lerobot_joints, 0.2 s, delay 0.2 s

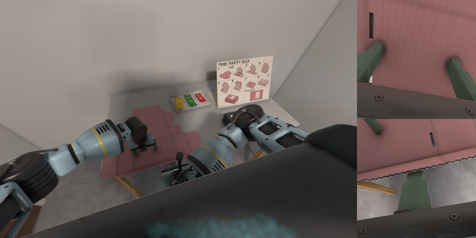R joints 78 19 -120 123 9 -96 120, 344 -67 833, 70 -1 -72, -1 -100 0, 0. L joints 76 14 -91 75 65 -76 63, 475 48 795, 1 0 -100, -2 -100 0, 90. Torso joints 494. Base. Head -17 49. Camera 117 -23 1415, 63 -19 -75, -30 -96 0
{"right_j1.pos": 77.8, "right_j2.pos": 19.1, "right_j3.pos": -120.2, "right_j4.pos": 122.6, "right_j5.pos": 8.9, "right_j6.pos": -96.3, "right_j7.pos": 120.2, "right_grip.pos": 0, "left_j1.pos": 76.2, "left_j2.pos": 13.7, "left_j3.pos": -90.7, "left_j4.pos": 74.5, "left_j5.pos": 65.5, "left_j6.pos": -76.2, "left_j7.pos": 63.0, "left_grip.pos": 82, "t1.pos": 493.8, "forward.pos": 0.0, "left.pos": 0.0, "turn_left.pos": 0.0, "pan.pos": -17.2, "tilt.pos": 48.7}

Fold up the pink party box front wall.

{"right_j1.pos": 82.9, "right_j2.pos": 20.9, "right_j3.pos": -116.9, "right_j4.pos": 113.4, "right_j5.pos": 13.8, "right_j6.pos": -84.4, "right_j7.pos": 114.9, "right_grip.pos": 0, "left_j1.pos": 75.6, "left_j2.pos": 13.5, "left_j3.pos": -91.2, "left_j4.pos": 73.6, "left_j5.pos": 64.9, "left_j6.pos": -75.2, "left_j7.pos": 62.4, "left_grip.pos": 82, "t1.pos": 492.8, "forward.pos": -0.1, "left.pos": 0.0, "turn_left.pos": 0.0, "pan.pos": -17.1, "tilt.pos": 48.7}
